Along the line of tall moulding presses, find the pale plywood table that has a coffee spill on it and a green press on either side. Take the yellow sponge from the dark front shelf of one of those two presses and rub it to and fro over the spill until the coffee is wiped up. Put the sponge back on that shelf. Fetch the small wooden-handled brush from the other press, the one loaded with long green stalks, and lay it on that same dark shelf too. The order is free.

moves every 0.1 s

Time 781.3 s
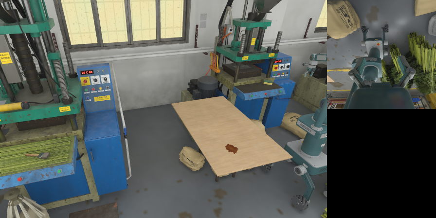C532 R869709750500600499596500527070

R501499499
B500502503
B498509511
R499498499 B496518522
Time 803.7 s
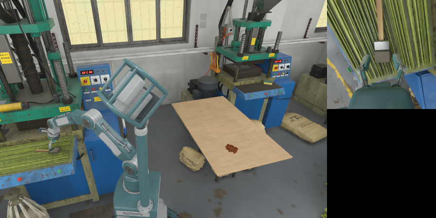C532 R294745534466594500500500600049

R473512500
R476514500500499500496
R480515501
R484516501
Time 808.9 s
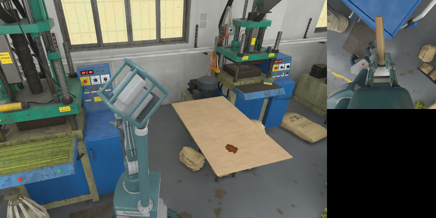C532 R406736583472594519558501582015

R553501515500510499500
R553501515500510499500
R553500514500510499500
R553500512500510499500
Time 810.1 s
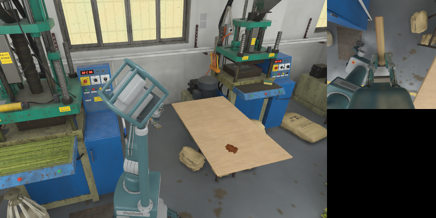C532 R478736589484594530588500547015

R553501487500510500500
R553501484500510499500
R552500482500511499500
R551500480499511499500
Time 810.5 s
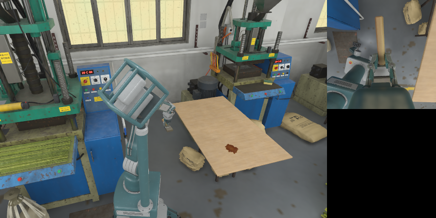C532 R501736582488594533595500533015

R549500480499510499500
R545500480500509499500
R539501481500508499500
R532501485500507500500
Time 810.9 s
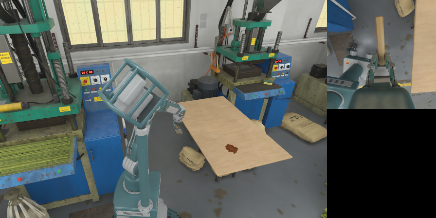C532 R520736574493594533598500520015

R525500488500505500500
R513500493
hold
hold
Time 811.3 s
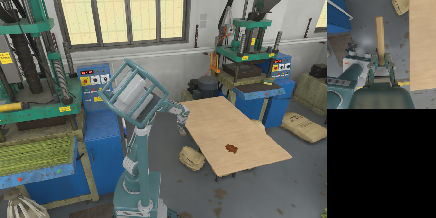C532 R526736572494594534598500517015

hold
hold
R499500500500501500500
hold
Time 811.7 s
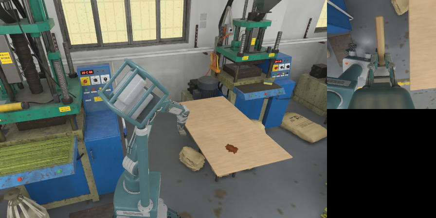C532 R526736572494594534599500517015

B497502502
R498501499 B494504505
B491507507
B488509508
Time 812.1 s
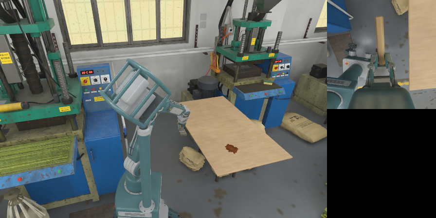C532 R527737571494594534598500518015

B485511510
B482513513
B479515515
B477517517
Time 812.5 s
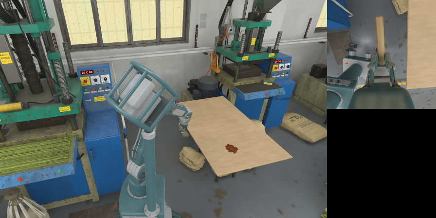C532 R530736566493594534598499522015

B476518519
B473520522
B467522523
B462524524
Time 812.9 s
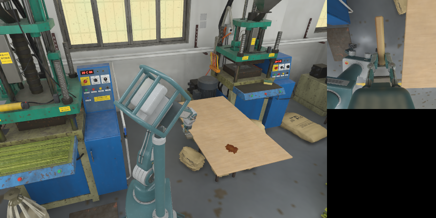C532 R536737563490594533596500528015

B459527525
B457529526
B455530528
B454531531
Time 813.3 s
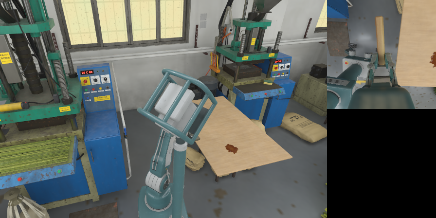C532 R547737556487594532593500536015

B452532533
R499498499 B450533534
B448534535
B447535536
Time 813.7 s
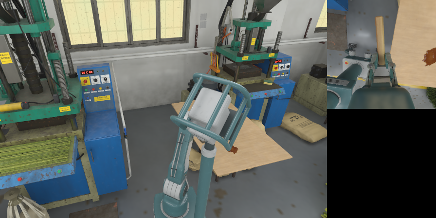C532 R557737551485594531589500545015

B446536537
B444538538
B442539539
B441539540
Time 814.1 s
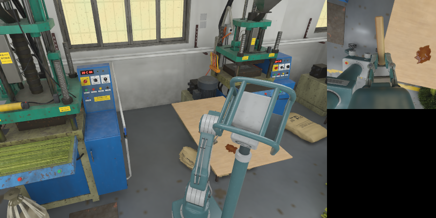C532 R573737545481594528583500556015

B440540541
B439541542
B438541543
B438541543
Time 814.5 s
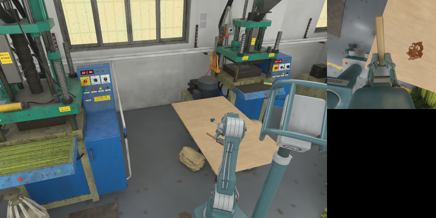C532 R589737541477594526575500566015

B437541543
B437542543
B437542543
B437542543
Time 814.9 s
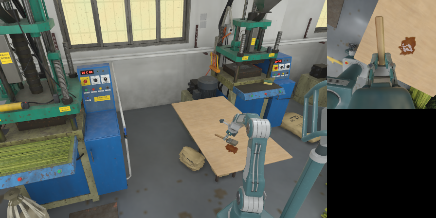C532 R606737539474594522566500575015

B437542543
B437542543
B438541543
B438541542
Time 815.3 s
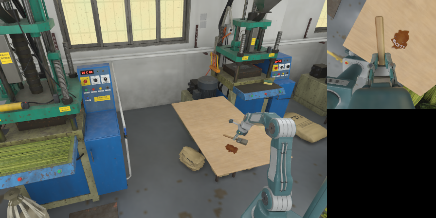C532 R621737539472594519556500583015

B439540541
B440540541
B442539540
B443539539
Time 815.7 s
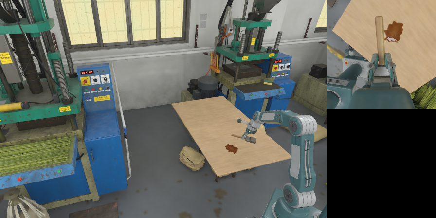C532 R639737542469594515544500590015

B444538539
B445536538
B447535536
B449534535
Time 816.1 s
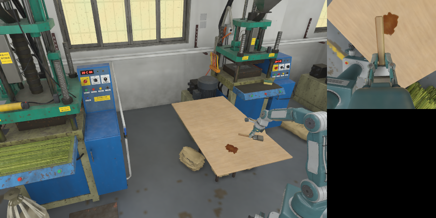C532 R653737546468594512534500594015

B452533534
B454532532
B455531530
B457529529
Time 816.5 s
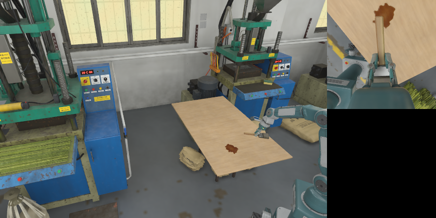C532 R665737550467594508525500597015

B460527528
B463525526
B466524524
B468522522
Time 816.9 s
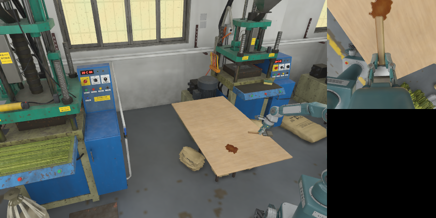C532 R674737555466594506517500599015

B471520520
B474518518
B477516516
B480515514
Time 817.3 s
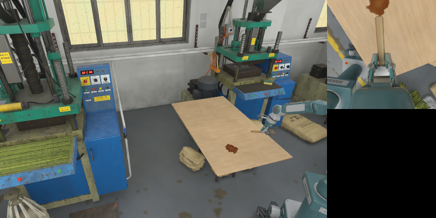C532 R679737558466594504512500599015

B482513512
B485510510
B488508508
B492506506
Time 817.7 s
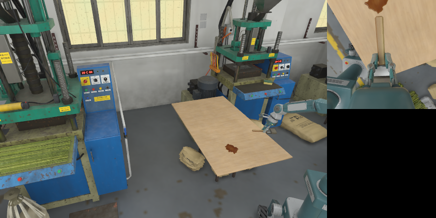C532 R683737560466594503509500600015

B495504504
hold
hold
hold
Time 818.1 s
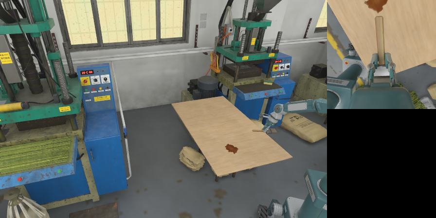C532 R683737561466594503509500600015

B499500500
B495500499
B489500498
B483500498
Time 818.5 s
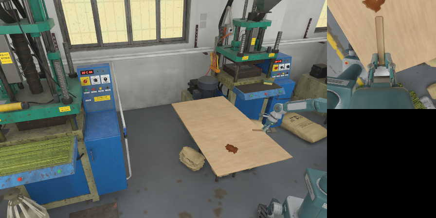C532 R684737564466594503509500600015

B478500497
B473500496
B468499495
B463499494
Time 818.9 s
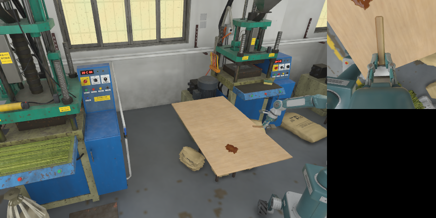C532 R689737577466594503510500599015

B458499493
B453499492
B449499491
B445499491
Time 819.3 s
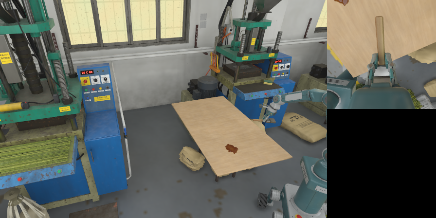C532 R698737598466594504513500599015

B441500491
B438500490
B435499489
B432499489
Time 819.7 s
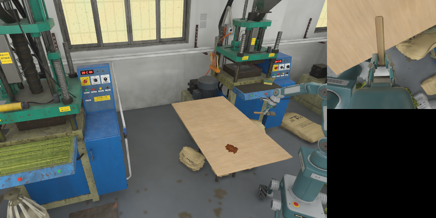C532 R711737626466594505516500599015

B430499489
B429499488
B428499488
B427499488
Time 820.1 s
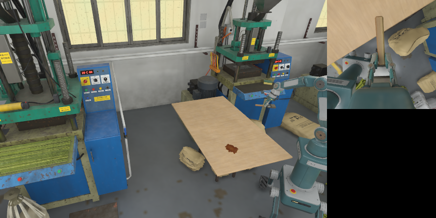C532 R726737658466594506519500598015

B426499488
B426499488
B426499488
B427499488
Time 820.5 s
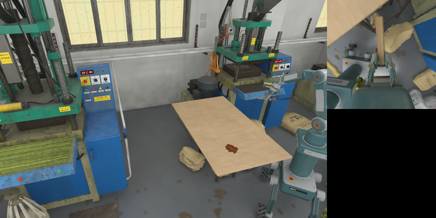C532 R744737690467594508523500597015

B429499489
B431499489
B433499489
B436499489
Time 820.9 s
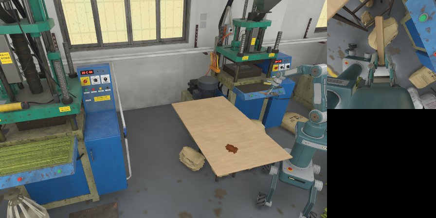C532 R761737719467594509526500597015

B439500490
B442500491
B445499491
B449499491
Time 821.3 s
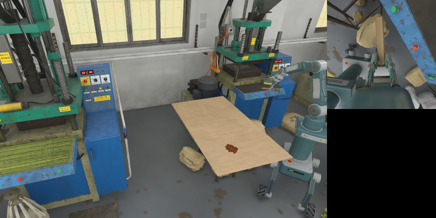C532 R776737742467594510529500596015

B454499492
B459499494
B463499494
B468499495
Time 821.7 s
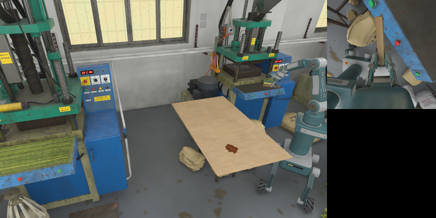C532 R785737757467594510531500595015

B474500496
B480500497
B485500497
B490500498
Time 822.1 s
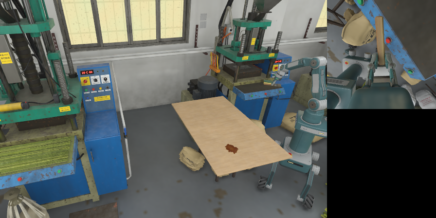C532 R792737766467594511532500595015

hold
hold
hold
hold
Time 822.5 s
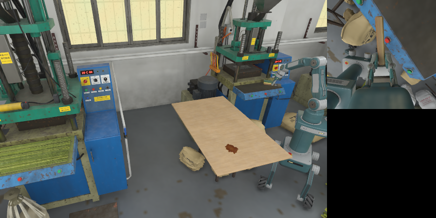C532 R792737767467594511532500595015

hold
R502501508500501500500
R503504518
R504507526500502500500
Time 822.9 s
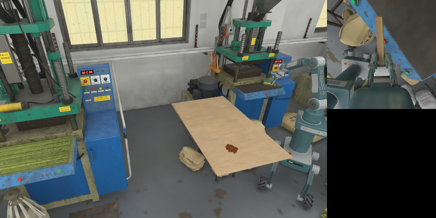C532 R793738770468594511533500595015

R504508531501503500500
R505509535501503500500
R506510537500503500500
R506510536500503500500
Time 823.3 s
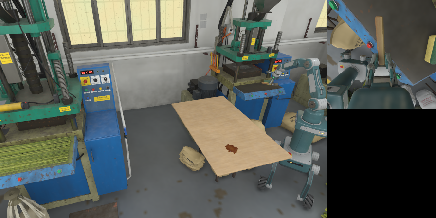C532 R795743788468594512537501593015

R504509534501502500500
R503510531501502500500
R502512527500502500500
R499514522501502500500
